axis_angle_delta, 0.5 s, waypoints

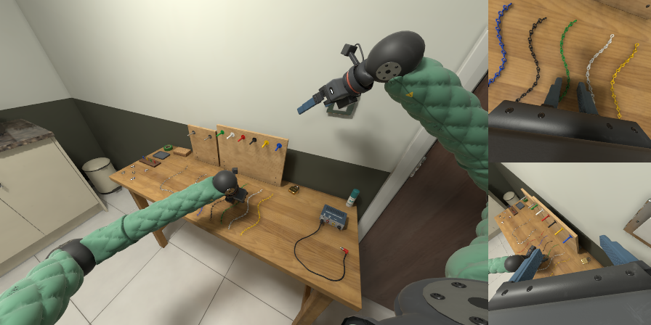R 586 -408 455, 75 13 -65, 21 -98 5, 110. L 660 -164 27, 35 -32 -88, -68 -74 0, 30. Camera 145 -32 607, 78 -24 -57, -30 -95 0

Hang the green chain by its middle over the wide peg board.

right position: 0.0 0.0 0.0; rotation: -0.65 -0.75 0.08 0.1
left position: 0.0 0.0 -1.8; rotation: 0.22 -0.60 0.77 0.1
